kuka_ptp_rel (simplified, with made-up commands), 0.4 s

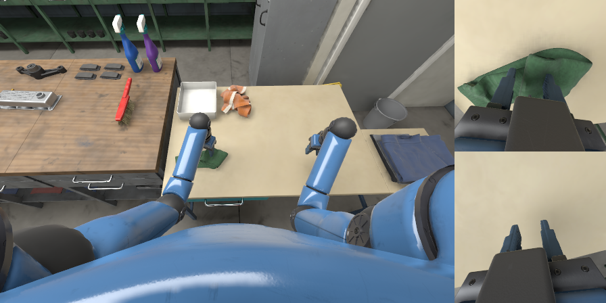R joints 29 8 111 3 -110 -16, 454 -405 901, 17 -3 -99, -19 -98 0, 35. L joints -18 17 87 0 -105 -7, 517 70 839, 0 0 -100, -43 -90 0, 47. Torso joints 688. Base. Camera 96 -4 1596, 48 -3 -88, -6 -100 0

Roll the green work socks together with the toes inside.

R: PTP_REL {A1 -0.05, A2 0.06, A3 -0.12, A4 -0.03, A5 0.03, A6 0.03}
L: PTP_REL {A1 0.06, A2 -0.23, A3 -2.86, A4 0.01, A5 3.06, A6 -0.06}
